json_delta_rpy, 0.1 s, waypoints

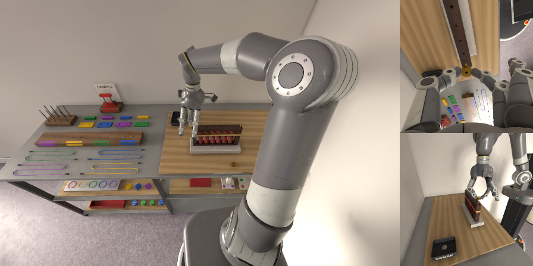R 561 89 245, 0 0 -100, -91 41 0, 20, tips 0 -22 176, 30 100 175, 0 21 177, -30 98 175. Base. Camera 17 145 774, 65 -10 -76, -15 -99 0

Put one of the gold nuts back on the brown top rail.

{"arm": {"position": {"x": -0.2, "y": -1.0, "z": -10.0}, "rotation": {"roll": 0.0, "pitch": 0.0, "yaw": -0.2}, "grip": 0.04, "thumb": {"thumb_x": 0.0, "thumb_y": 6.9, "thumb_z": -2.6}, "index": {"index_x": 0.0, "index_y": -0.2, "index_z": 0.1}, "middle": {"middle_x": 0.0, "middle_y": -9.6, "middle_z": -3.2}, "ring": {"ring_x": 0.0, "ring_y": 0.4, "ring_z": -0.2}}}
